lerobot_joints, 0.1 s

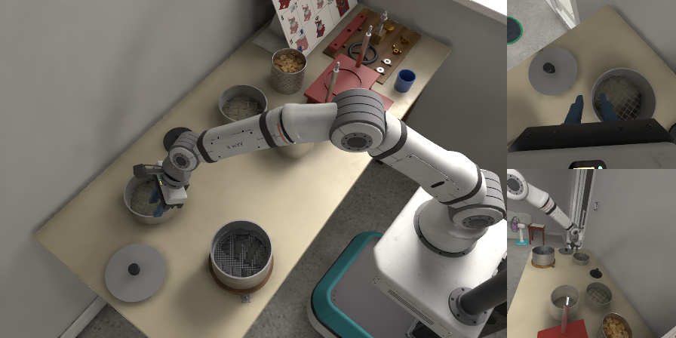R joints -34 49 74 -157 -34 -44, 651 460 860, 21 41 -89, 88 -47 0, 30. Torso joints 423. Camera 170 702 1879, 31 -41 -86, -76 -65 4
{"j1.pos": -34.2, "j2.pos": 48.7, "j3.pos": 74.4, "j4.pos": -157.1, "j5.pos": -34.4, "j6.pos": -44.4, "grip.pos": 28, "t1.pos": 422.9}

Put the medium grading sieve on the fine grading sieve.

{"j1.pos": -34.3, "j2.pos": 49.2, "j3.pos": 74.3, "j4.pos": -157.8, "j5.pos": -33.3, "j6.pos": -43.0, "grip.pos": 28, "t1.pos": 422.9}
